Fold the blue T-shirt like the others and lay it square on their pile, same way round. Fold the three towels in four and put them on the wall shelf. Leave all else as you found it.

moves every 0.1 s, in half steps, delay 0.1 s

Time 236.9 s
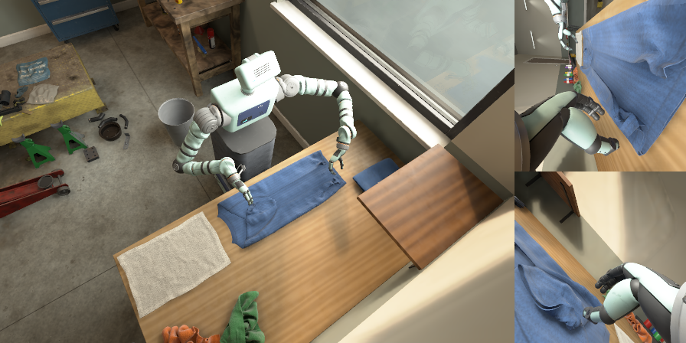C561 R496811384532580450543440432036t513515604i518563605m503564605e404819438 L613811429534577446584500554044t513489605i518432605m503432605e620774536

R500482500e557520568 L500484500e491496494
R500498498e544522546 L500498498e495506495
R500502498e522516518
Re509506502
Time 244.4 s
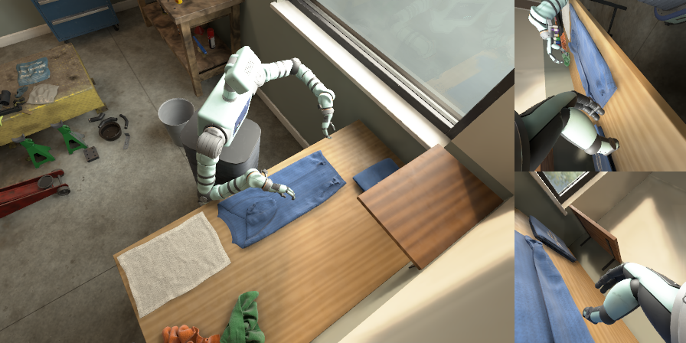C561 R546808388555580478575440470036t513515604i518563605m503564605e440824398 L612812487562573471554487583044t513489605i518432605m503432605e558773579

L464518424530574457500e542488438
L457518419533586450500e545478429
L452516416536598446500e545474421
L448514419537608441500e543466411
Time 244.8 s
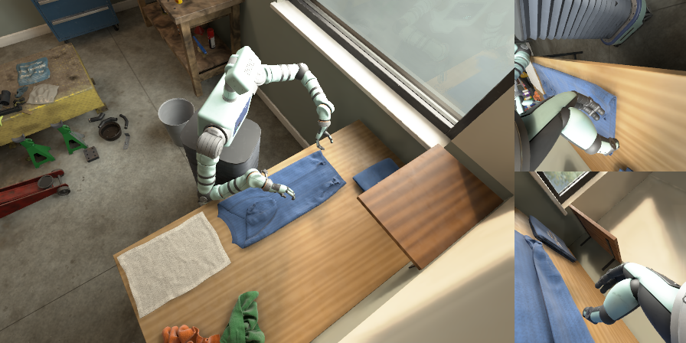C561 R546808388555580478575440470036t513515604i518563605m503564605e440824398 L604816469562559448578448533044t513489605i518432605m503432605e567770566

L446514427541616440500e538454406
L449512441545620442500e531444404
L454510456547624443500e523438403
L466508472552622446500e513432407
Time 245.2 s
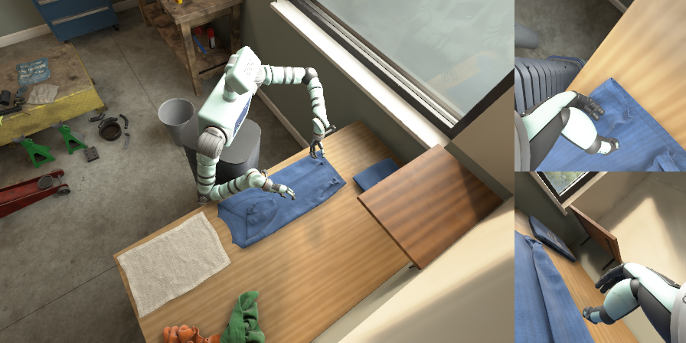C561 R546808388555580478575440470036t513515604i518563605m503564605e440824398 L592820453528559424538421452044t513489605i518432605m504432605e575761546

L480502490555616452500e505428407
L495494505559608457500
L508486517562596463500
L517478523561584467500
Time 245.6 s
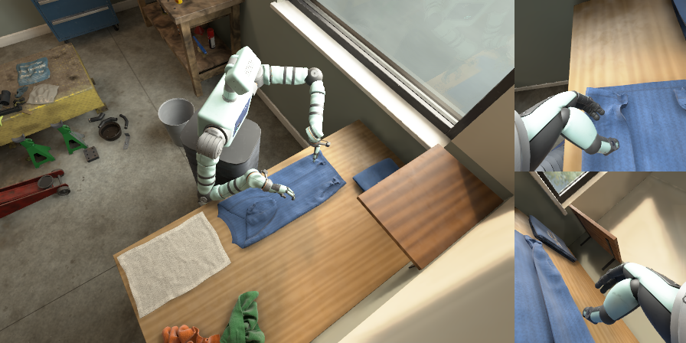C561 R546808388555580478575440470036t513515604i518563605m503564605e440825398 L588821453494585447455450426044t513489605i518432605m504432605e576745527

L524472526556570474500
L526470527551554479500
L523472524541540483500
L518476517530526488500
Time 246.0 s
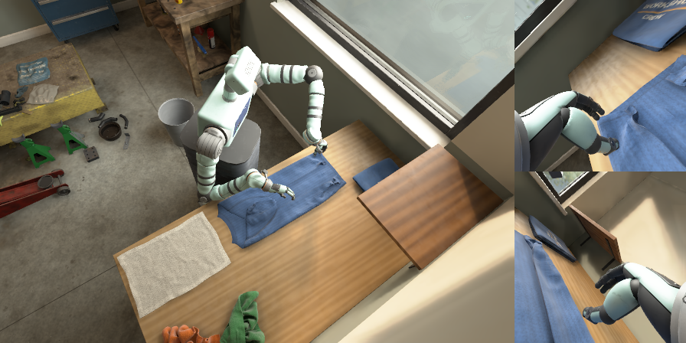C561 R545808388555580478574440470036t513515604i518563605m503564605e440825398 L593816459496599488416490446044t513489605i518432605m504432605e572731515

L511484512517514492500
L503492505508506498500
L498496502
hold
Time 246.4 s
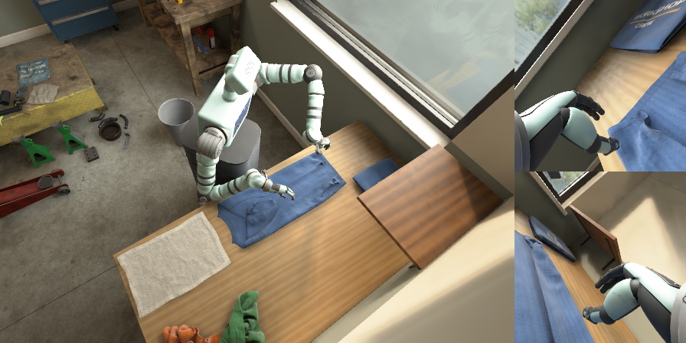C561 R545808388555580478575440470036t513515604i518563605m503564605e440825398 L596814461500600500411500454044t513489605i518432605m504432605e569727511

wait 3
L498498502
hold
hold
R532498516500490508500t500496500i500504500m500504500
R565500529499480516500
R500504498500500502500
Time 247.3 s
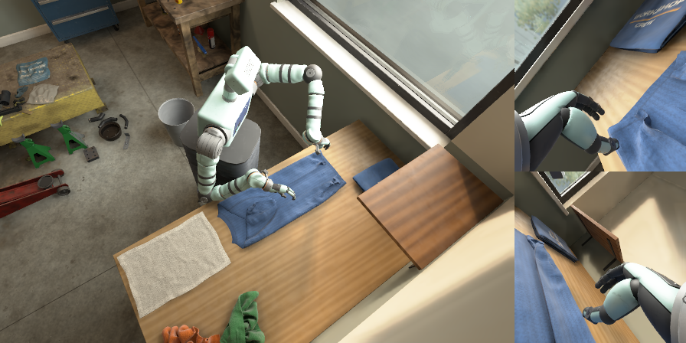C561 R546809388555581479575441471036t513515604i518564605m503564605e442824397 L596814462500600500411500454044t513489605i518432605m504432605e569727511

hold
hold
hold
hold
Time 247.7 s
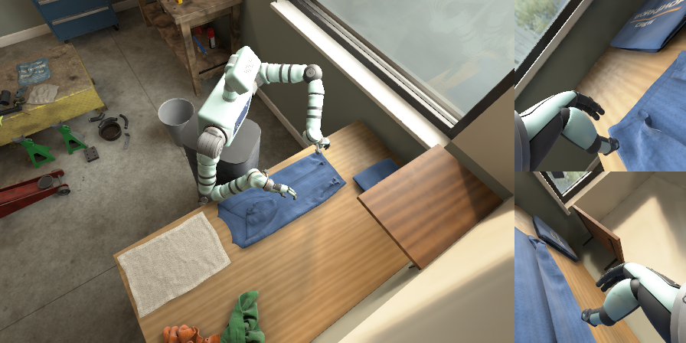C561 R547809389554581479576442471044t513511604i518567605m503568605e442824397 L596814462500600500411500454044t513489605i518432605m504432605e569727511

hold
B493505500
B482512500
B475517500
B477516500
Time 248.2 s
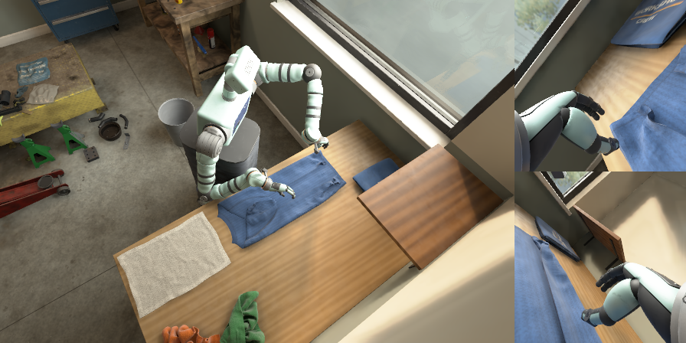C561 R544810392554582479576442471044t513511604i518567605m503568605e439824401 L593815465499600501411500454044t513489605i518432605m504432605e567727515

B487510500
hold
hold
R506506489
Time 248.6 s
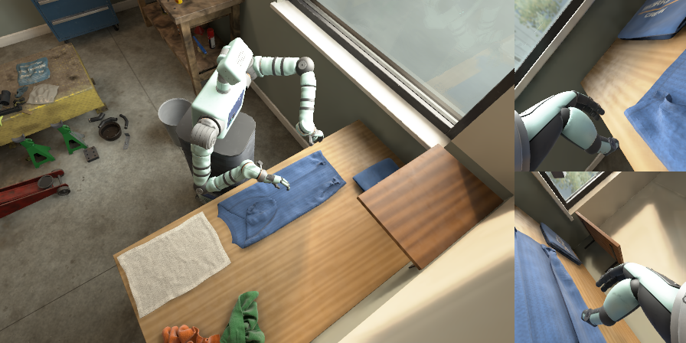C561 R540809400554581478576442471044t513511604i518567605m503568605e435824407 L589814473500600500411500454044t513489605i518432605m504432605e563727522

hold
hold
hold
hold
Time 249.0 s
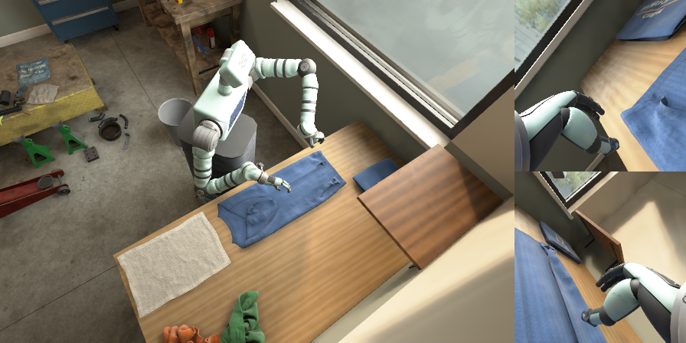C561 R540809399554581479576442471044t513511604i518567605m503568605e435824407 L589813472500600500411500454044t513489605i518432605m504432605e563726521

hold
hold
hold
Re496480460
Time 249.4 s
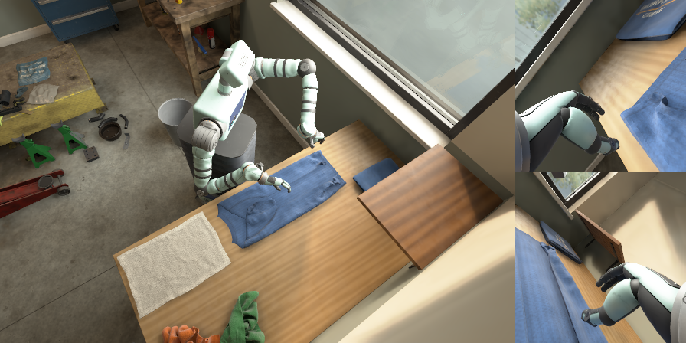C561 R540809398554582479576442471044t513511604i518567605m503568605e435824407 L589814471499600500411500454044t513489605i518432605m504432605e563727521

Re492454412
Re496434393
Re505424395
Re513416403
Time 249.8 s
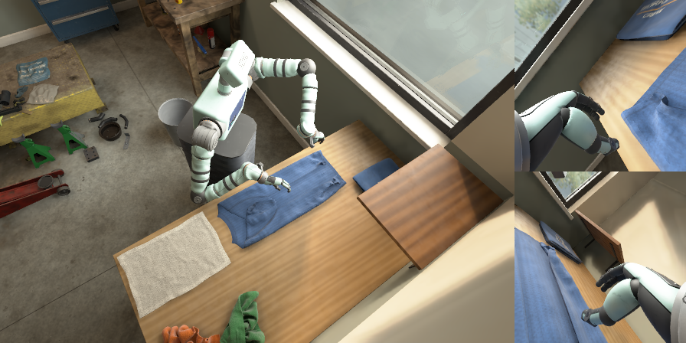C561 R540809398554581479576442471044t513511604i518567605m503568605e434816392 L589814472500600500411500454044t513489605i518432605m504432605e563727521

Re521410412
R499496504e527406423
Re534406436
Re536408446
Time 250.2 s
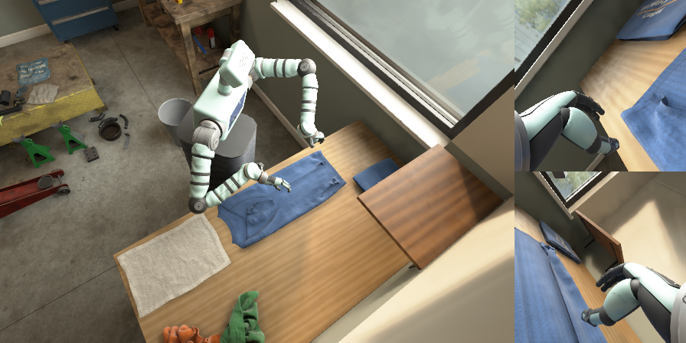C561 R540809399554581478576442471044t513511604i518567605m503568605e437797373 L589814471500600500411500454044t513489605i518432605m504432605e563727521

Re540410455
Re538420468
R498496502e525450483
hold
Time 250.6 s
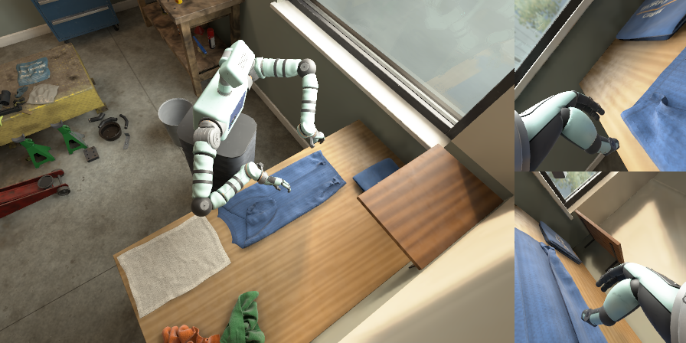C561 R540809398554581478576441471044t513511604i518567605m503568605e445778363 L589814471500600500411500454044t513489605i518432605m504432605e563727521

hold
hold
hold
B501498504
B504489517
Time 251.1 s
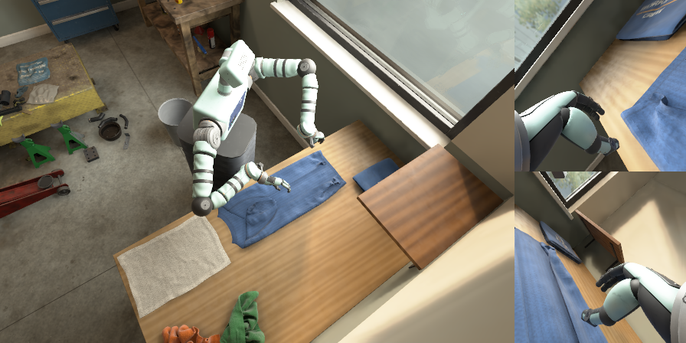C561 R540809398554581479576442471044t513511604i518567605m503568605e446775362 L589814471500600500411500454044t513489605i518432605m504432605e563727521

B508478534
B512469549
B515464557
B515463557
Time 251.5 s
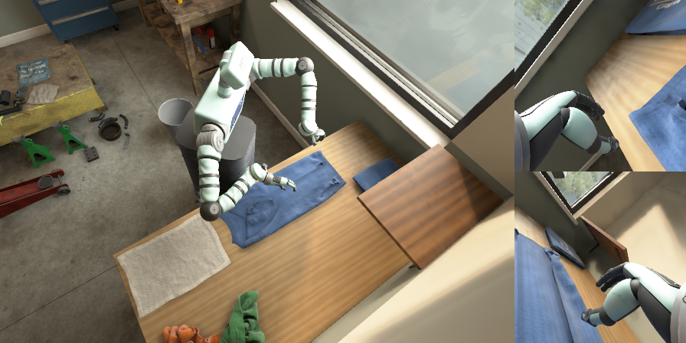C561 R549809399556581484578442479044t513511604i518567605m503568605e459775353 L591814476500600500416500446044t513489605i518432605m504432605e560727523

B513468549
B509478536
B504490518
hold
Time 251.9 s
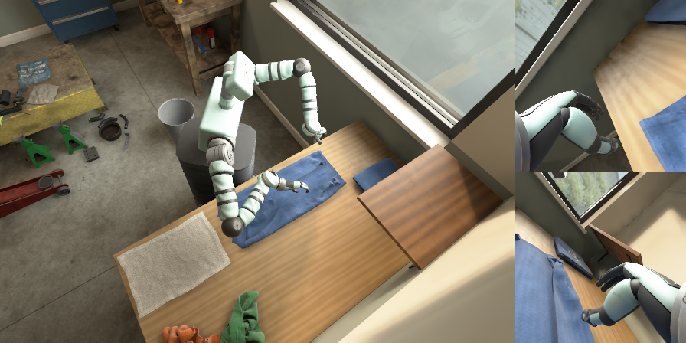C561 R564810397557582493581442490044t513511604i518567605m503568605e481776341 L594814480499600501425500434044t513489605i518432605m504432605e556727524

R495492507
hold
hold
hold
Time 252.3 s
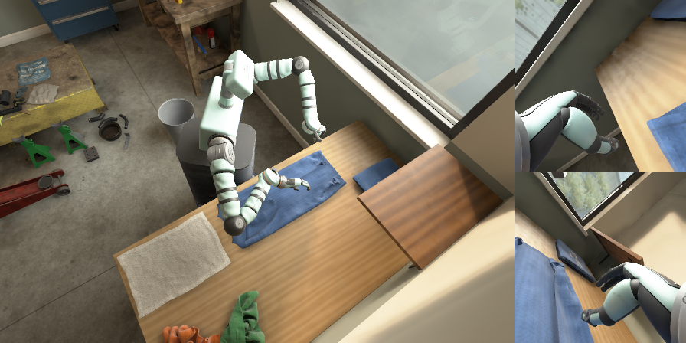C561 R564809400558581493581442491044t513511604i518567605m503568605e482775341 L593814483500600500425500433044t513489605i518432605m504432605e555726524

hold
hold
hold
hold
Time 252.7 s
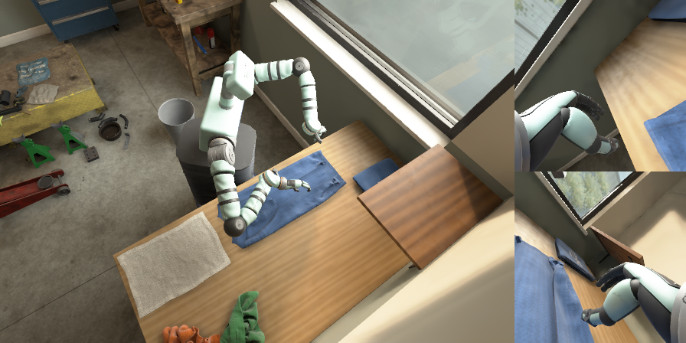C561 R564809399558581493581442491044t513511604i518567605m503568605e482775340 L593814482499600500425500433044t513489605i518432605m504432605e555727524

R531500514498492511500 L500498490500504500500
R564502523496482519500 L502498479500508500500
R576500529497478523500 L503498477500510500500
R574500532497478523500 L501498475500510500500
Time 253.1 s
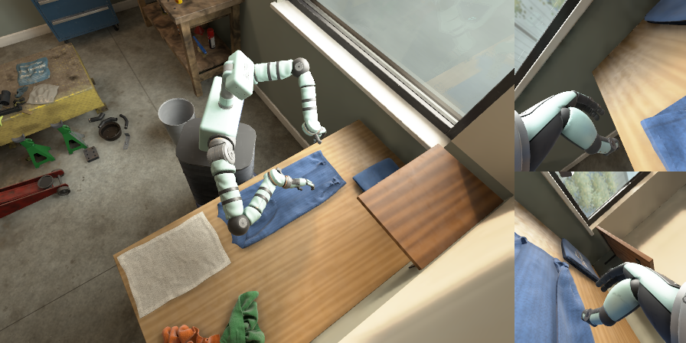C561 R571810401552585495585448497044t513511604i518567605m503568605e488774342 L593814480499600500424500436044t513489605i518432605m504432605e556727522

R574500532497478523500e573474526 L499496476498508498500
R574498532495478524500e574470530 L499496478498508498500
R574498532495478524500e573472536 L501496477500510500500
R574500532497478523500e572472542 L501496475500510500500
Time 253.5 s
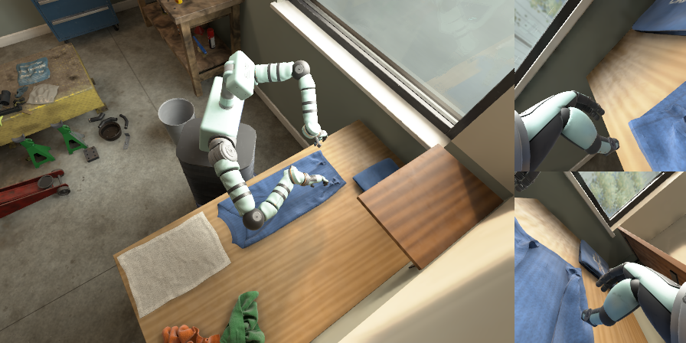C561 R587811407536593500593464513044t513511604i518567605m503568605e503769347 L594814474500600500419500441044t513489605i518432605m504432605e555728519

R574500532496478521500e573472548 L501498475500510498500
R574500532496478521500 L501498477500510498500
R574500532497478523500 L501496477500510500500
R576498531494480522500 L501496477498508500500
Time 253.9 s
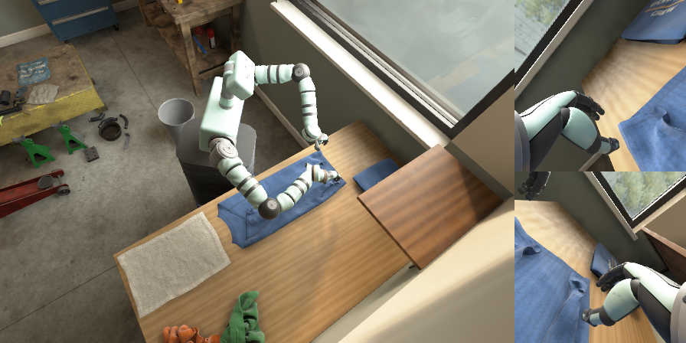C561 R604813414519598502594482529044t513511604i518567605m503568605e519763357 L595814468500600500415500447044t513489605i518432605m504432605e555729515

R576498531494480522500 L501498477498508500500
R568500531496480519500 L499496478500508500500
R539500521498488511500 L499496486500506498500
hold
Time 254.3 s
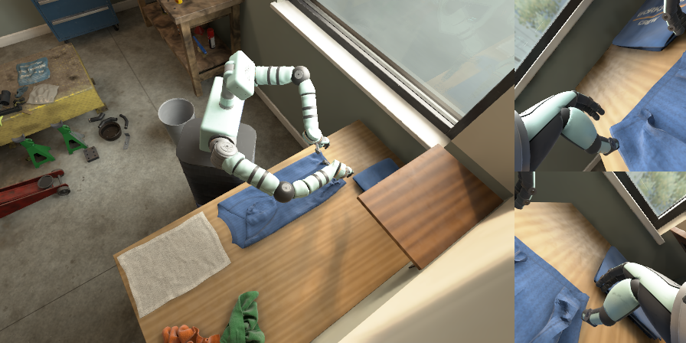C561 R620814420502600500590498544044t513511604i518567605m503568605e534761376 L595814462500600500412500453044t513489605i518432605m504432605e555730512

R496496501500500500500
L496496501500500500500
hold
hold
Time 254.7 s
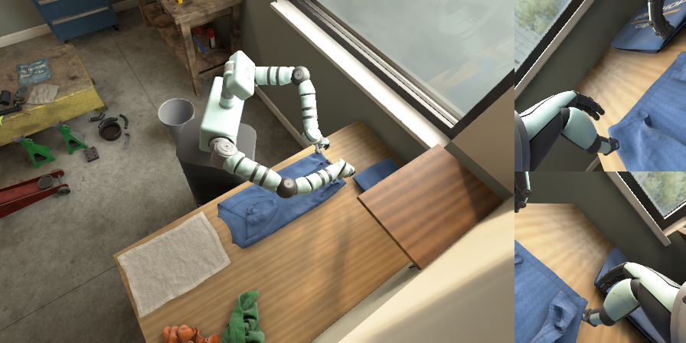C561 R621813421500600500589500546044t513511604i518567605m503568605e535761378 L595814462500600500411500454044t513489605i518432605m504432605e555730511

hold
R496498503
hold
hold
hold
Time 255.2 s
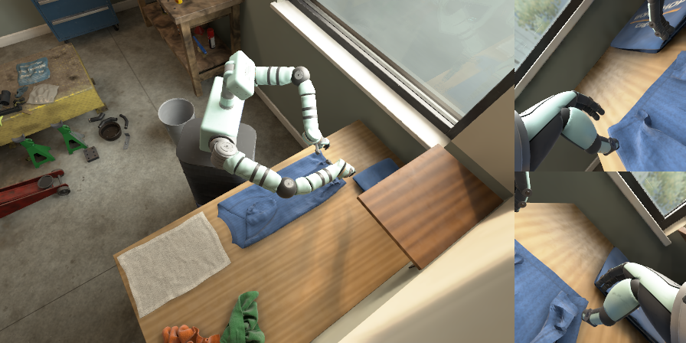C561 R622814421500600500589500546044t513511604i518567605m503568605e535761378 L595814462500600500411500454044t513489605i518432605m504432605e555730511

R499518504 L501520504
R501542504 L504542507
R503550504 L506548507
R501546504 L505548505
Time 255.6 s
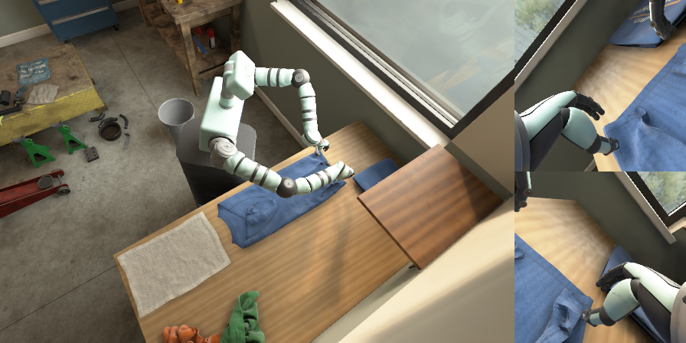C561 R622820421500600500589500546044t513511604i518567605m503568605e535764380 L596820462500600500411500454044t513489605i518432605m504432605e555733511

R501534504 L503536505
R498524502 L498524502
R496516501 L498516502
R496512503 L498512502
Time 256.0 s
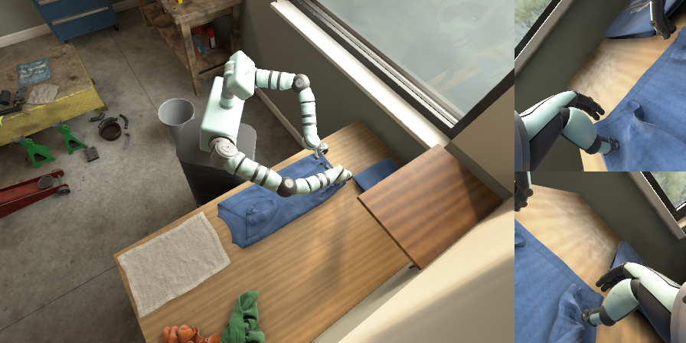C561 R623828422500600500589500546044t513511604i518567605m503568605e536769383 L597828463500600500411500454044t513489605i518432605m504432605e556740510

R496512503 L498512500
R496510501 L498512500
R496506501
R498506500 L498502502
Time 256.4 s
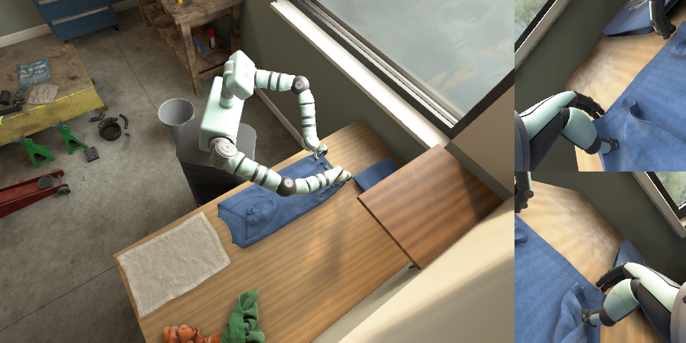C561 R623830422500600500589500546044t513511604i518567605m503568605e536771384 L597831463500600500411500454044t513489604i518432605m504432605e556742509

hold
hold
R500506502494500509500t500504500i500497500m500498500 L500502502496500509500t500498500i500503500m500503500
R500504502490500519500t500506500i500495500m500495500 L502502502491500516500t500495500i500505500m500505500
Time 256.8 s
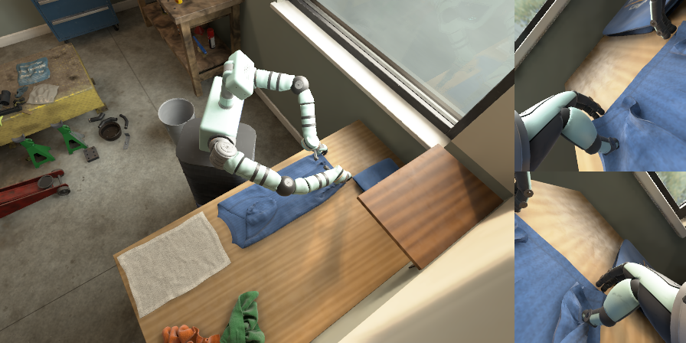C561 R623830422498600499589502546044t513511604i518567605m503568605e536771385 L597831463499600499411499454044t513488604i518432605m504432605e557742509

Li500505500m500505500
R498500502498500502500i500495500m500495500 Lt500496500i500505500m500505500
Rt500505500i500495500m500495500 Lt500496500i500505500m500505500
Lt500496500i500505500m500505500
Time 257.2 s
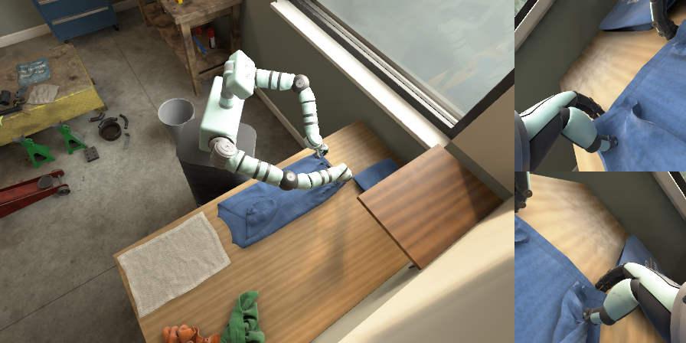C561 R623831422491599495589510545036t513513604i517562605m503563605e538770391 L597831463493600496412492454035t513485605i518437605m504438605e557743512

Ri500495500m500495500 Lt500496500i500505500m500505500
Rt500505500i500496500m500495500 Lt500495500i500505500m500505500
Ri500495500m500495500 Lt500495500i500505500m500505500
Rt500506500i500495500m500495500 Lt500494500i500505500m500505500
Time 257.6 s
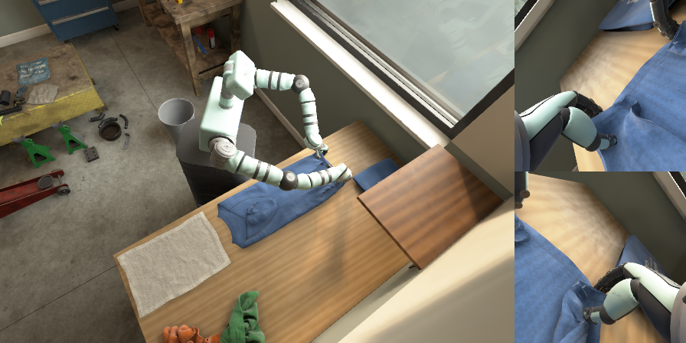C561 R623831422491599495589510545030t513514605i517557605m503557605e538770391 L597831463493600496412492454027t513483605i518442605m504444605e557743512

Rt500501500i500495500m500495500 Lt500494500i500505500m500505500
Ri500495500m500495500 Lt500493500i500505500m500505500
Ri500495500m500495500 Lt500492499i500505500m500505500
Ri500494500m500495500 Lt500497499i500505500m500505500
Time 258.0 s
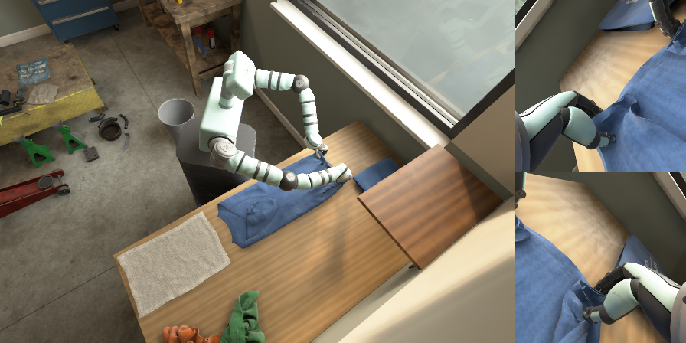C561 R623831422491599495589510545024t513514605i517552606m503551605e538770391 L597831463493600496412492454019t513480605i518448605m504450605e557743512

Ri500494500m500495500 L500500502500500500500i500505500m500505500
Ri500494500m500495500 Li500506500m500506500
Ri500493500m500494500 L498500502i500506500m500506500
Ri500493499m500494500 Li500506499m500506499
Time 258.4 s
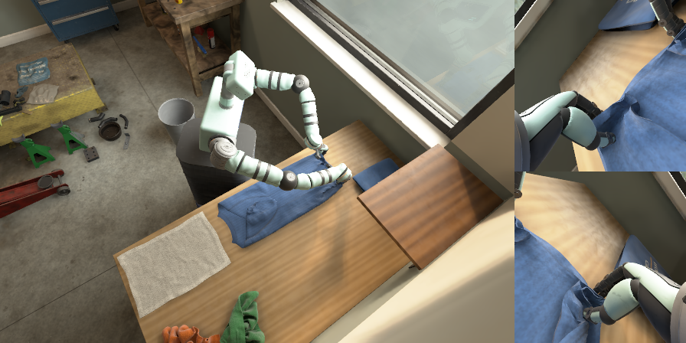C561 R623831422491599495588510545019t513514605i517546606m503546606e538770391 L597831463492600496412491454013t512480605i518453606m504455606e557743512

Ri500493498m500494500 Li500507499m500506499
Rt500506500i500497499m500498499 Li500506498m500505499
Rt502523495i499488495m501494496
Rt504539486i497479488m501489493 Lt500487498i499504499m500503498
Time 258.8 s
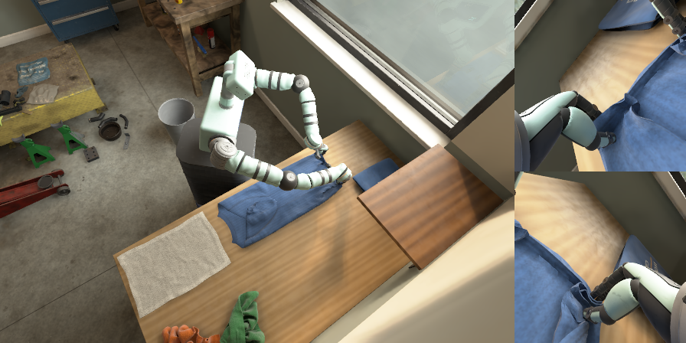C561 R623831422491599495588510545013t513514605i517540605m503541606e538770391 L597831463492600496412491454008t513480605i518459605m503460606e557743512

Rt506547477i497474482m501485491 Lt502471490i498514493m501508494
Ri497476482 Lt505458479i496523486m502513491
Rm501487492 Lt505457475i497526483m502515491
Rt505541477m501486492
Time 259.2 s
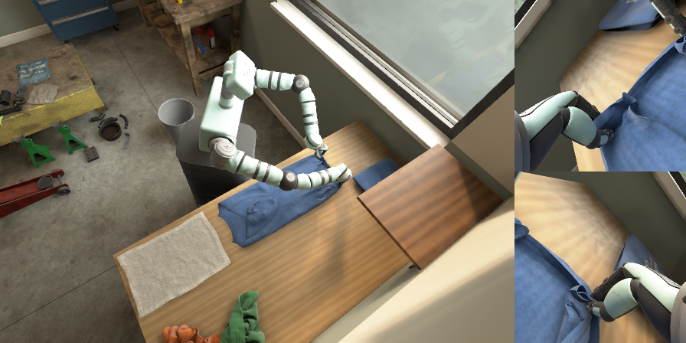C561 R623831422491599495589510545001t514523604i517536603m504537604e538770391 L597831463492600496412491454002t514476604i517461604m503462604e557743512

R496496499t505542477 L498496500t505458475i497526482m502515491
R493488497501500496500t505542476 L494488499503500495500t506457474i496527481m502515490
R491482496504500491500t505543476 L491480498505500493500t506456474
R489478494506500491500 L489476496505500493500
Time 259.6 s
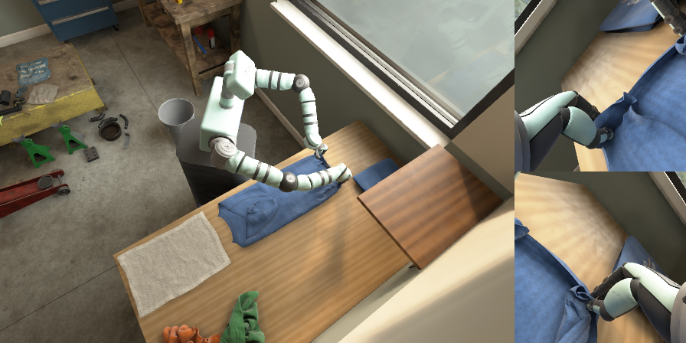C561 R623830422492600495589509545000t514524604i518537604m504536604e538769389 L597830463494600496411493454001t514476604i517461604m503462605e557742512

R487476495505500493500 L489476496505500493500
R487476497505500493500t505542475 L489478498503500493500
R489476498504500491500e492490479 L491478498503500493500
R491476498504500491500e492490479 L491478498505500493500
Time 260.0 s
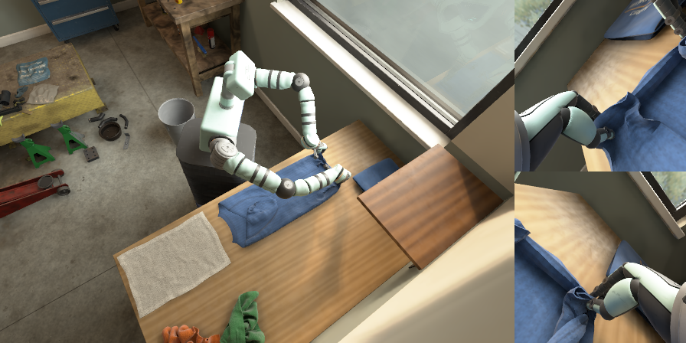C561 R621825420499600500589501545000t515525604i518538604m504535604e535768381 L595825462500600500411500454001t514475604i518461604m503462605e556738510

R491480498503500493500e493496485 L492480500503500493500
Re499502496
hold
hold
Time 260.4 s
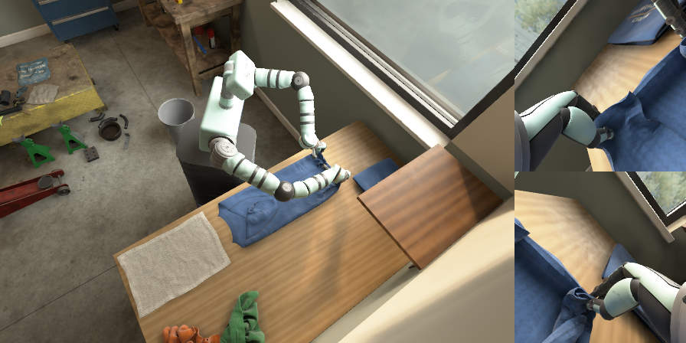C561 R620823420503600501589496546000t515525604i518538604m504535604e533766376 L594822461503600501411503454001t514475604i518461604m503462605e555735508

hold
R496496501
hold
hold
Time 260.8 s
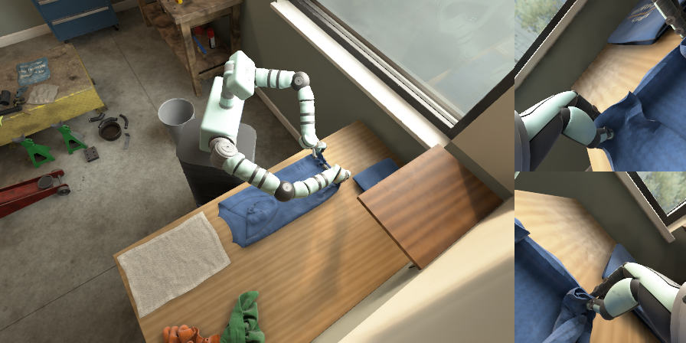C561 R620823420503600501589497546000t515525604i518538604m504535604e533766376 L594822461503600501411503454001t514475604i518461604m503462605e555735508

R487476497502500498500 L489476494502500498500
R478454490503500495500 L477454488503500495500
R472444485503500495500 L472446485503500495500
R472446485503500495500 L472446485503500495500
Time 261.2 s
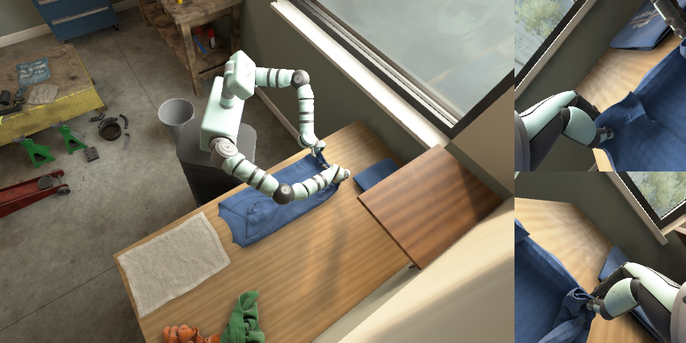C561 R617817418506600503589494545000t515525604i518538604m504535604e531764372 L592816460505600502411506454001t514475604i518461604m503462605e554731507

R472448485503498495500 L473448487503500493500
R474448485503498495500 L475448489503500493500
R472450485503500495500 L473450487503498495500
R470452486503500495500 L470452484503498495500
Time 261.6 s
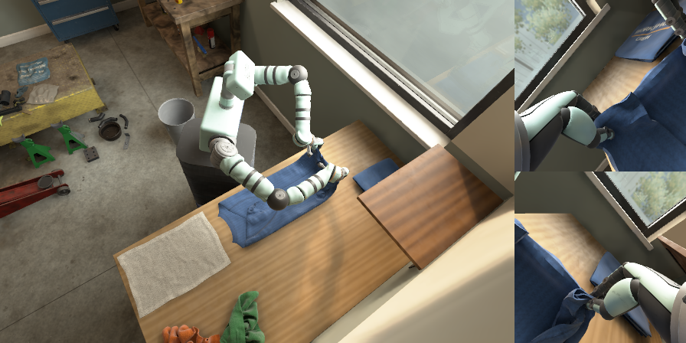C561 R612805414510599505588489546000t515525604i518538604m504534604e526758364 L586805456510599504412511454001t514475604i518461604m503462605e550722505

R468452484503500495500 L468452482503500495500e484478483
R468452482503500495500 L468452482503500495500
R468452484503500495500 L470452484503500495500
R470456486501500496500 L470456486503500495500
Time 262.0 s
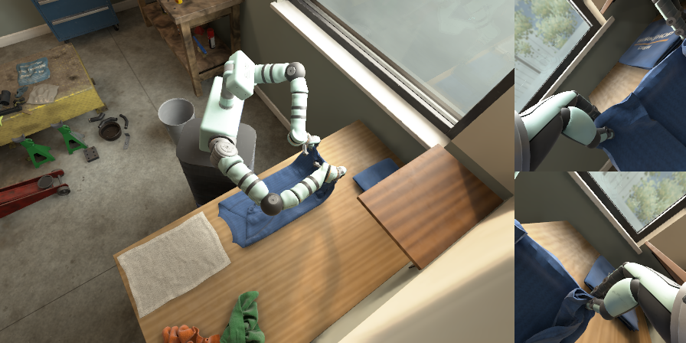C561 R605795410514599507588484545000t515525604i518538604m504534604e519753356 L580795452514599507412515454001t514475604i518461605m503462605e546715501

R482472491 L482472491
R494488499
hold
L499498504
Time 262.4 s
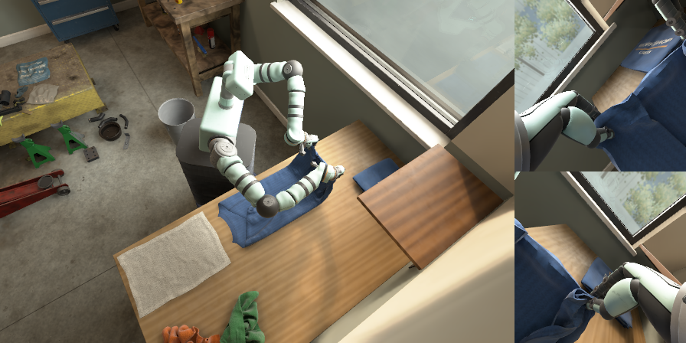C561 R602791409515599508588483545000t515525604i518538604m504534604e515750353 L577791450515599508413517455001t514475604i518461605m503462605e543711499

hold
hold
hold
R496496503 L496496503
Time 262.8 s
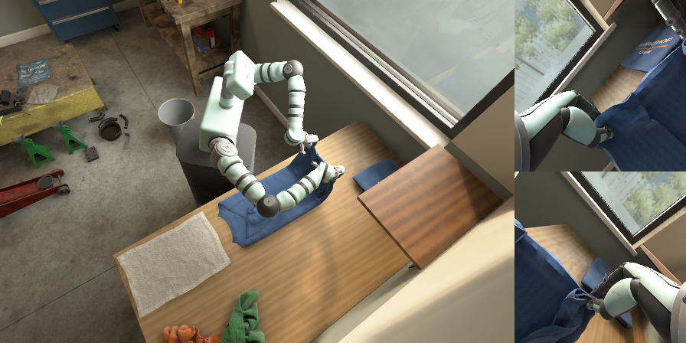C561 R603791409515599508588483545000t515525604i518538604m504534604e515750353 L577791450515599508413517455001t514475604i518461605m503462605e543711499

R496496503
hold
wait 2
B498498500
B492494500
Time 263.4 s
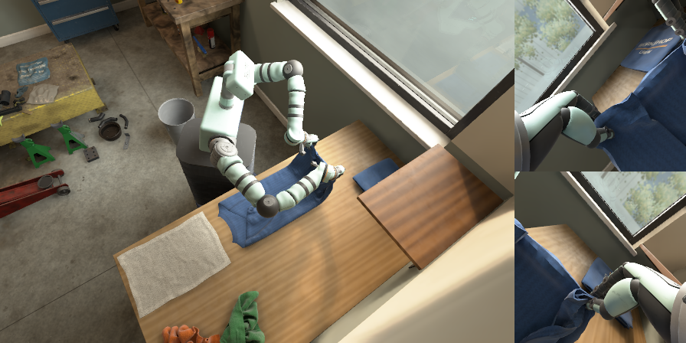C561 R602791409515599508588483545000t515525604i518538604m504534604e515750353 L576791451515599508413517455001t514475604i518461605m503462605e543711499

B484488500
B477482500
B471476500
B465471500
